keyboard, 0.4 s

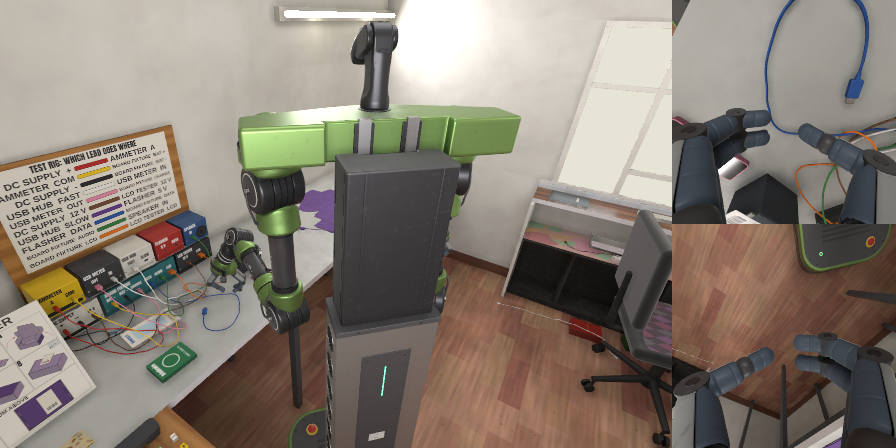R 394 828 1149, 0 100 0, -99 0 -12, 19, tips 0 -19 130, 12 18 130, -12 18 130. L -378 893 1029, 4 100 3, -99 4 -15, 27, tips 0 23 130, 12 -21 131, -12 -21 131. Base. Camera 1757, 1 50 86, 100 -2 0

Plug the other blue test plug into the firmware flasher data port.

L> a59 f12 s20 q4 x1
